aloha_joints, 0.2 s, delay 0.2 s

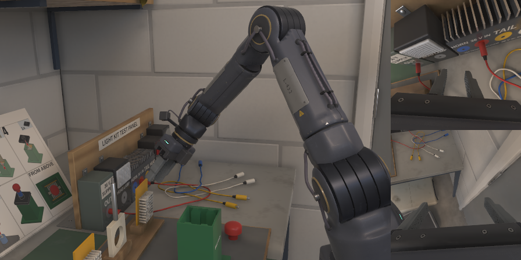R joints 75 -11 87 98 21 60 116, 431 -78 1165, 36 52 -78, 89 -43 13, 110. L joints 6 32 -40 93 -48 39 -127, 392 608 903, -10 60 -79, 80 -43 -43, 34. Torso joints 473. Base. Camera -634 442 1318, 96 5 -27, 5 -100 -2
[0.101, 0.557, -0.692, 1.621, -0.842, 0.688, -2.212, 0.31, 1.309, -0.186, 1.511, 1.709, 0.365, 1.042, 2.026, 1.00, 0.473, 0.000, 0.000, 0.000]

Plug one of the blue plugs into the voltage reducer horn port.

[0.031, 0.553, -0.713, 1.693, -1.000, 0.397, -2.109, 0.31, 1.310, -0.186, 1.511, 1.709, 0.365, 1.042, 2.026, 1.00, 0.473, 0.000, 0.000, 0.000]
